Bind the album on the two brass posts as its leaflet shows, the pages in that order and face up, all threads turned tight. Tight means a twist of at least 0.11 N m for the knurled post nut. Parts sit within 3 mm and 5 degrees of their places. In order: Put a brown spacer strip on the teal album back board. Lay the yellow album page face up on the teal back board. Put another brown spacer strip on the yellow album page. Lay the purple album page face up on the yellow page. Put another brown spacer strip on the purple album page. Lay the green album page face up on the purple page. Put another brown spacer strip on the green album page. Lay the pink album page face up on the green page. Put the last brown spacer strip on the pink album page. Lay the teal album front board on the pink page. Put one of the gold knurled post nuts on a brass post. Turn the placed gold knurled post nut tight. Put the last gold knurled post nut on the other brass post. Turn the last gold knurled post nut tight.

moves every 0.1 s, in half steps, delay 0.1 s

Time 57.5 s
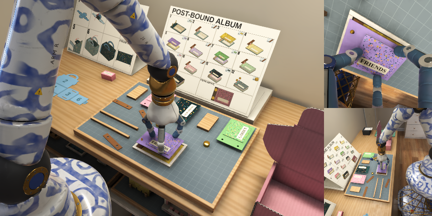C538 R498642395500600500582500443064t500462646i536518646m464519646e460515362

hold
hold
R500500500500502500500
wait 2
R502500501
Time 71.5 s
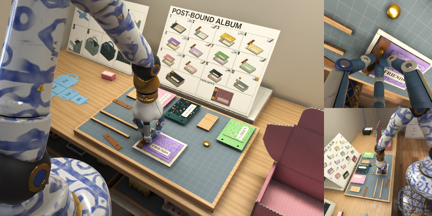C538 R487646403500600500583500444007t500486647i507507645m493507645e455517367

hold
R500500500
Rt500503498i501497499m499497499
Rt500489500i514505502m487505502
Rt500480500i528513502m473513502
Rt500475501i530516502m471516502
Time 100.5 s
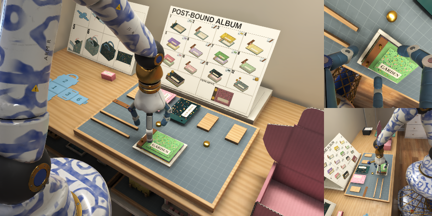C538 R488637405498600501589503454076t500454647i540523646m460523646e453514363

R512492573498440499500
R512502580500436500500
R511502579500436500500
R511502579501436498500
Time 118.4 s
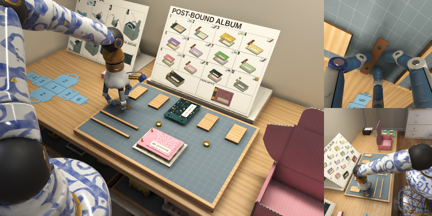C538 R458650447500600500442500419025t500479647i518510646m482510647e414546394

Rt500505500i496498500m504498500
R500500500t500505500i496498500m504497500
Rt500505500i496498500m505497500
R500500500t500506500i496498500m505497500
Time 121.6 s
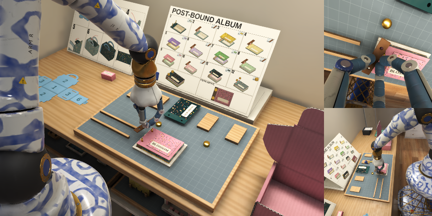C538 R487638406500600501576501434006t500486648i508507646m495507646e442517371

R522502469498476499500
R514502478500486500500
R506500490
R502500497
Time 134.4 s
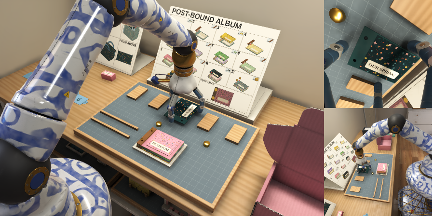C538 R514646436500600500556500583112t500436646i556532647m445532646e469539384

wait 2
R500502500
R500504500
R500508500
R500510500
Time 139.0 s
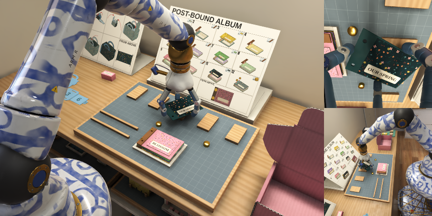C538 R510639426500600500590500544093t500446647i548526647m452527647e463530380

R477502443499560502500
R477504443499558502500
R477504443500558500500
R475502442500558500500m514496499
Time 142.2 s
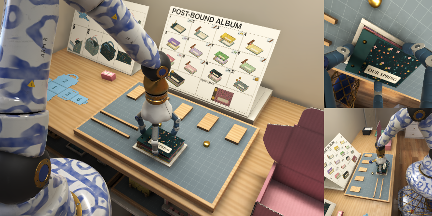C538 R493645398500600499583500444093t500447646i548527646m452528646e449519372

R500510500t500504500
R500498500
hold
hold
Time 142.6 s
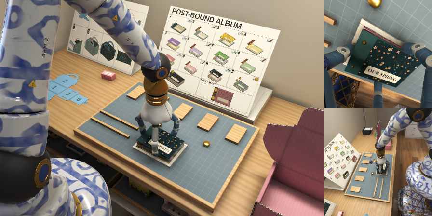C538 R493645398500600499583500444093t500447646i548527646m452528646e450519372

hold
Ri485497499
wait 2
R500496500t500503500
R498494499500502500500
R498494499
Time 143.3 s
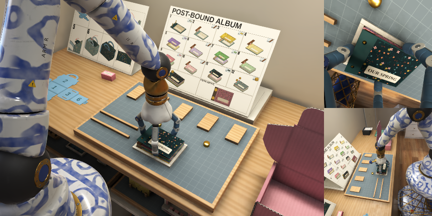C538 R493645398500600499583500444093t500448646i548527646m452528646e449519372

hold
R500504500
R500508500
R501510498m514497499
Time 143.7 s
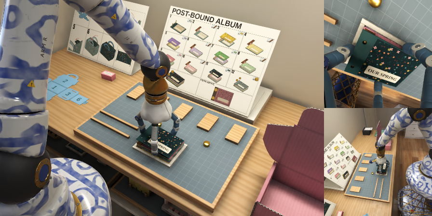C538 R493645398500600499582500443093t500448646i548527646m452528646e449519372

R501510498
Rm515497500
R500498500
Rm515496499
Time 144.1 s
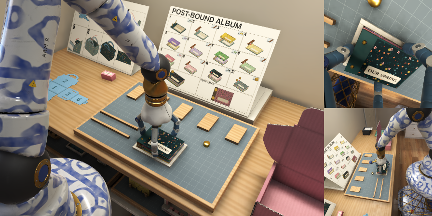C538 R493646398500600500582500443093t500447646i548527646m452528646e450520372

Rm515496499
hold
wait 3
R500496500
R498492499
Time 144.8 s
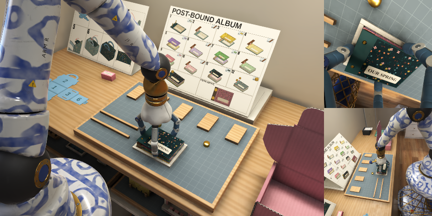C538 R493646398500600499582500443093t500447646i548527646m452528646e450519372

hold
hold
R500502500
R500506500
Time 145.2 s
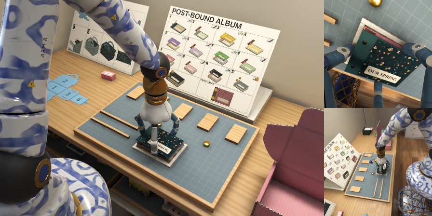C538 R493645398500600499582500443093t500448646i548527646m452528646e449519371

R500508500
R500508500
R500506500
R500498500
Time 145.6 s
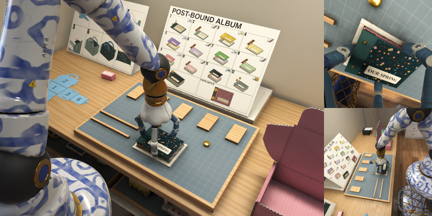C538 R493646398500600500582500443093t500447646i548527646m452528646e450519372

hold
Rt500505500i489495500m509496500
Rt500508500i490493500m508493500
Rt500509500i488492500m509493500
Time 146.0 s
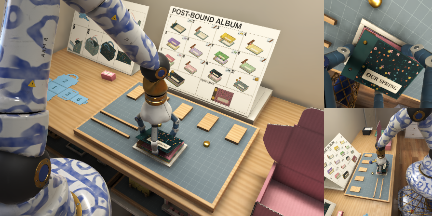C538 R493645398500600499582500443087t500448646i544527646m457527646e449519372

Rt500509499i487492499m511493499
R501502498502500501500t500505500i494496500m505496500
Rt500499500i500501500m500501500
Rt500499500i501501500m499501500
R498500499t500499500i502501500m498501500
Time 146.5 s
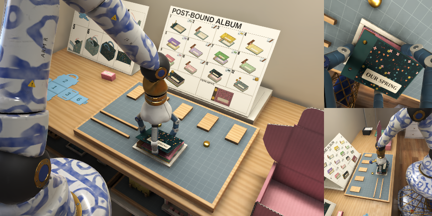C538 R493645398500600500582500443088t500447647i545526646m457526646e449519372

Rt500498500i502502500m497502500
Rt500497500i503502500m496502500
Rt500494500i507504500m492504500
Rt500496500i507504500m494503500
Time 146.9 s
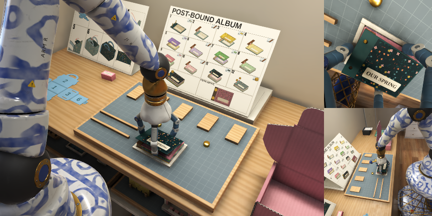C538 R493645398500600500582500443094t500444647i547528646m454528646e449519372

Rm496501500
Ri501500500
Ri499499500
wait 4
Rt500497500i502501500m498501500
Rt500494500i504502500m495503500
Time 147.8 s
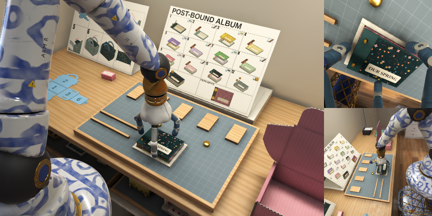C538 R493645398500600500582500443103t500441647i552530646m449530646e450519372

R500498500t500495500
hold
hold
hold
hold
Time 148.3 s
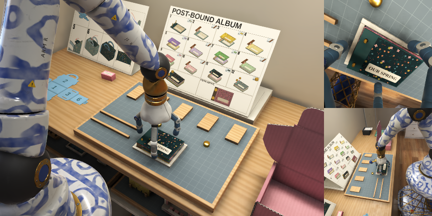C538 R493645398500600500582500443113t500435647i556532646m444533646e449519371

hold
R501496498
R501492498
R500486500
R500476500
R500470500
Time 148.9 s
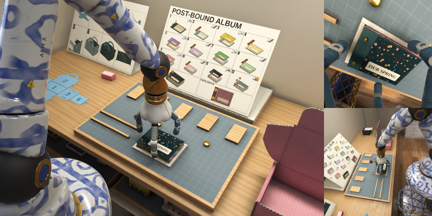C538 R493643398500600500582500443113t500435647i556532646m444533646e448517370

R500474500
R500482500
hold
R500496500
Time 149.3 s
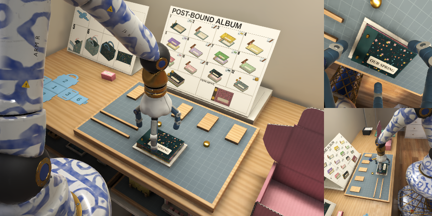C538 R493638398500600500582500443113t500435647i556532646m444533646e447516367

hold
R500500500
Rt500505500i497498500m503498500
R500496500500492500500t500511500i492495500m508495500
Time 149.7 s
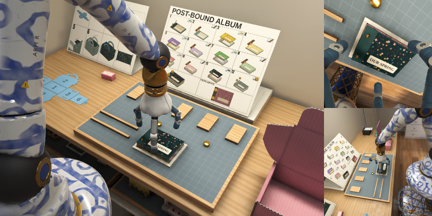C538 R493638398500600500582500443113t500436647i555532646m444533646e447516367

R501492503500482500500t500513500i489494500m511494500
R502488505500466500500t500508500i489494500m511494500
R501486510500452500500t500504500i489494500m511494500
R501488519500438500500t500503500i489494500m511494500
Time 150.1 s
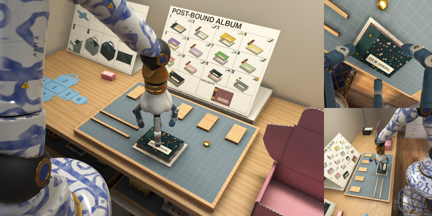C538 R493636399500600500591500459086t500448647i544526646m456526646e447515366

R500492528500424500500t500505500i490494500m510494500
R501496531500418500500t500507500i490494500m510494500
R503498531500416500500t500511500i490494500m510494500
R502500533500416500500t500512500i490494500m510494500
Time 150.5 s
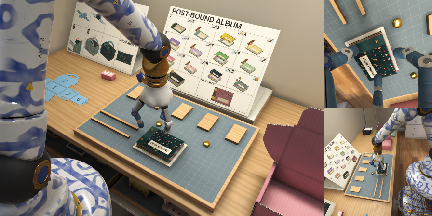C538 R493635405500600500599500514063t500455647i531518646m468519646e450515365

R502502533500416500500t500512500i496497500m505497500
R502502533500416500500t500513500i496497500m504498500
R502500533500416500500t500502499i497498499m503498499
R500500532500416500500t500504498i491495497m509495497
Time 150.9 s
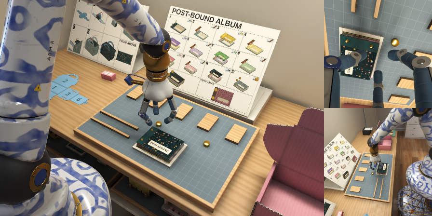C538 R493635412500600500572500570041t500471647i524514646m476514646e454517366

R501502531500418500500t500501500i499500500m500499500
R503506531501418498500t500506500i498499500m502499500
R501510531500416500500t500507498i495497498m504497498
R501518523500416500500t500501500i502501501m499501501
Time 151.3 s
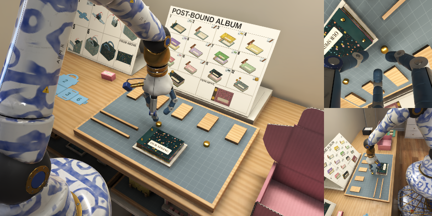C538 R494636419500600499518500598032t500474646i520512645m479512645e458519368

R502524517502422501500
R501526510502434501500
R500526504500448500500
R500524500500468500500
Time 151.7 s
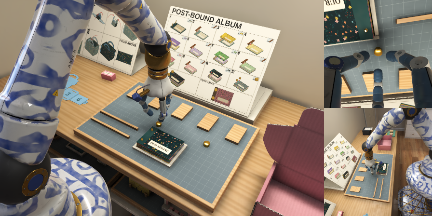C538 R494641422500600500465500594035t500474646i522513646m478513646e464522370

R500518500
R500512500
R498504499
hold
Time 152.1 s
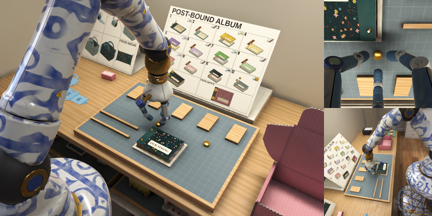C538 R494644422500600500456500590035t500474646i522513646m478513646e466524371

hold
hold
R502504501
R502508501
R502510501
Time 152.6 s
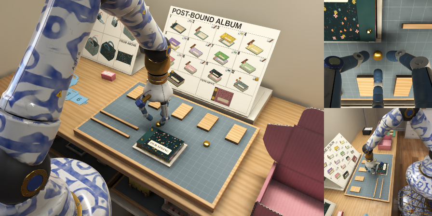C538 R494645422500600500456500590035t500474646i522513646m478513646e466524371

R502508501
R500510500
R500510500
R500510500
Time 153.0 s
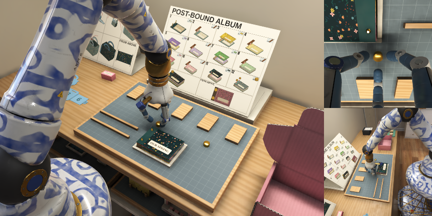C538 R494647422500600500456500590035t500474646i522513646m478513646e467526372

R500510500
R501510498
R501510498
R500510500
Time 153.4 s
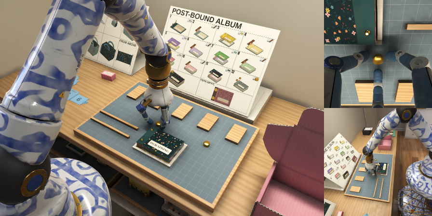C538 R494649422500600500456500590035t500474646i522513646m478513646e468527373

R500508500
R500500500
hold
hold
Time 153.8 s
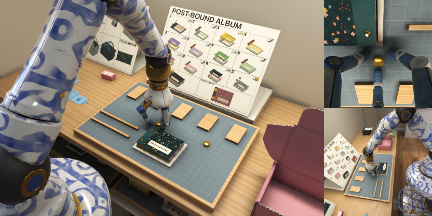C538 R494650422500600500456500590035t500474646i522512646m478513646e468527374

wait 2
Ri500501501
hold
Rt500504500i496498500m504498500
R500500500i496498500
R500500500t500504500i495497500m504498500
Rt500504501i495497500m504498500
Rt500504500i495497499m504498500
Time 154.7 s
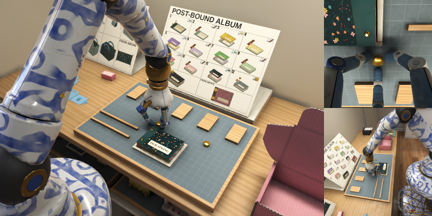C538 R494650422500600500456500590028t500478646i519511647m481511646e468527374

Rt500505500i495497499m504497500
Rt500505500i495497500m504497500
R500498500t500505500i496498500m504497500
Rt500501499i499499499m502499499
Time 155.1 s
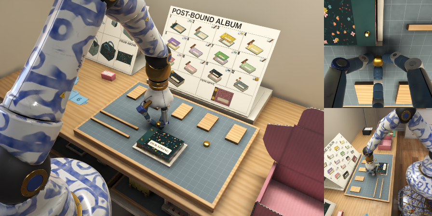C538 R494650422500600500456500590018t500483647i515508647m485509647e468527374

Rt500504498i495497497m506497497
Rt500507497i491495495m509495495
R500500500t500507497
hold
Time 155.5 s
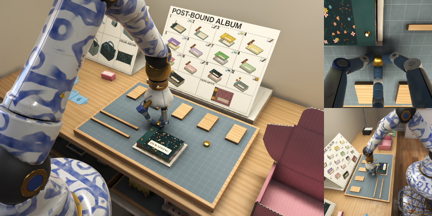C538 R494650422500600500456500590016t500484647i514508646m487508647e468527374

Ri492495496
hold
hold
R500498500
R500492500
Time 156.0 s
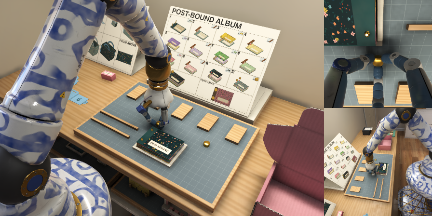C538 R494650422500600500456500590015t500484647i514508646m487508646e468527374

R500482500500496500500
R500474500500476500500
R500468500500454500500
R499468497500430500500
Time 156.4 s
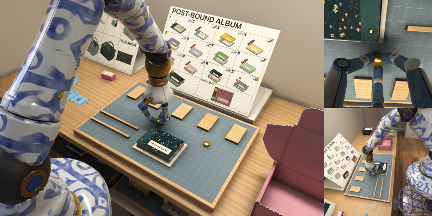C538 R494646422500600500446500584015t500484647i514508646m487508646e468526372

R497470496500412500500
R494472490498402499500
R492476486498400499500
R488480480500398500500
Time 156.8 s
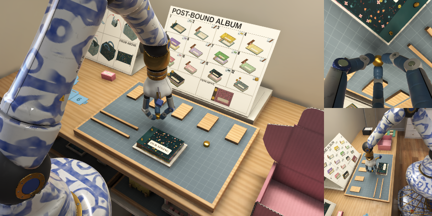C538 R493640421500600500406501534015t500484647i514508646m487508646e470522366

R487488474500400500500
R487496474500400500500
R485500473500400500500
R485502473499402502500
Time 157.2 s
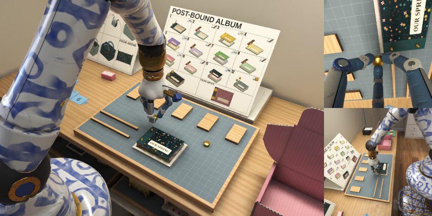C538 R491638416501600500408501460015t500484647i514508646m487508646e473520359

R485502473497404501500
R488504477500416500500
R488502480500430500500
R491502483500452500500e516502479
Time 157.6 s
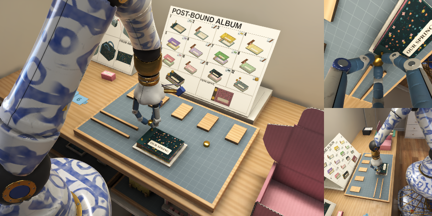C538 R488638410500600500452500412015t500484647i514508646m487508646e476519353

R492502486499472502500e518504480
R495500493499488502500e513504489
Re505500496
hold
